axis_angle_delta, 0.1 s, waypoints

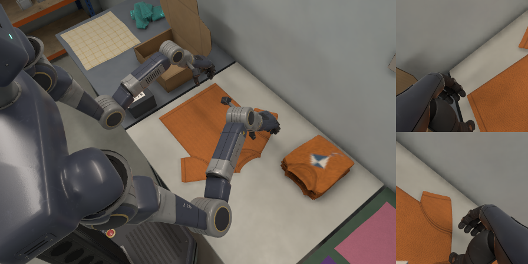R 609 -109 89, 0 0 -100, 100 0 0, 46, tips 15 16 125, 21 77 125, 4 77 125, -12 78 122, -27 80 109. L 609 222 91, 0 0 -100, -100 0 0, 46, tips 15 -16 124, 21 -77 126, 4 -78 126, -12 -78 122, -27 -80 109. Base. Camera 126 -515 1046, 27 48 -83, 80 -60 -8

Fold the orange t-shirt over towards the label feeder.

right position: 0.0 0.0 -2.8; rotation: -0.29 -0.62 0.73 0.5; gripper: 4.6; thumb: 0.0 0.0 0.0; index: 0.0 0.0 0.0; middle: 0.0 0.0 0.0; ring: 0.0 0.0 0.0; little: 0.0 0.0 0.0
left position: 0.1 -0.1 -2.8; gripper: 4.6; thumb: 0.0 0.0 0.0; index: 0.0 0.0 0.0; middle: 0.0 -0.1 0.0; ring: 0.0 0.0 0.0; little: 0.0 0.0 0.0
base: 0.0 0.0 0.0
